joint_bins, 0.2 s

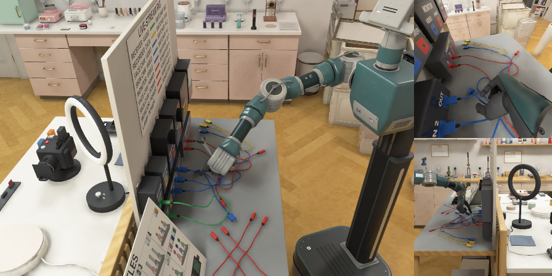R joints 84 -2 -117 38 -102 101 17, 671 -122 60, 48 -39 -78, -77 -61 -17, 8, tips 15 31 124, 15 64 126, 6 43 75, -10 40 67, -22 39 59. Torso joints 732. Base. Camera 950 898 972, -23 -78 -58, -95 30 -3

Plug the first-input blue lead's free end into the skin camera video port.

128 128 128 128 128 128 128 3 128 131 128 129 125 128 128 128 128 128 128 128 128 128 128 128 128 128 128
